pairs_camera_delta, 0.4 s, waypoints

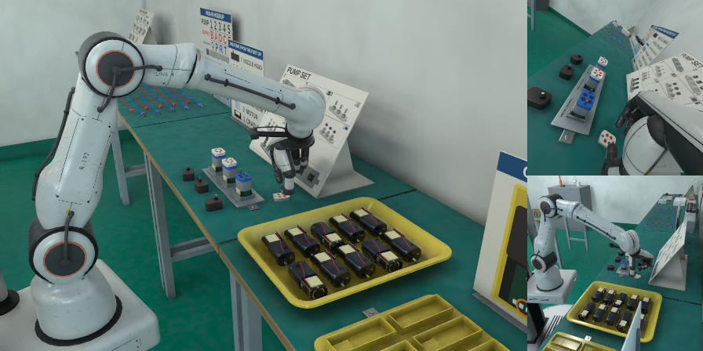R 51 34 1257, 3 91 42, -19 -41 89, 22, tips 24 36 154, 24 97 156, 9 62 105, -14 57 93, -31 55 85. Base. Camera 585, -2 -91 -42

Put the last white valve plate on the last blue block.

position x=-1 y=+28 z=+11 rotation rx=-0.1 ry=+0.4 rz=+0.2 grip=-1 thumb thumb_x=+0 thumb_y=+0 thumb_z=+0 index index_x=+0 index_y=+0 index_z=+0 middle middle_x=+0 middle_y=+0 middle_z=-1 ring ring_x=+0 ring_y=+0 ring_z=+0 little little_x=+0 little_y=+0 little_z=+0 | base forward=+0 left=+0 turn_left=+0.0
